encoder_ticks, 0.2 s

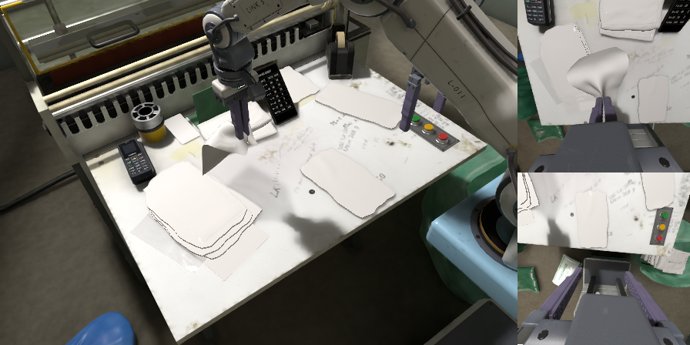R joints -43 20 117 0 43 43, 554 67 264, 0 0 -100, 0 -100 0, 80. L joints 18 47 80 0 54 -14, 773 344 213, 0 0 -100, 7 -100 0, 3. Torso joints 762. Camera 193 632 798, 59 -32 -74, -54 -84 -6
1564,2281,3376,2048,2535,2532,80,2253,2580,2956,2051,2658,1889,3,762

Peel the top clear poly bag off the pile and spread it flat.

1564,2281,3376,2048,2535,2532,80,2204,2550,3025,2051,2619,1904,4,762
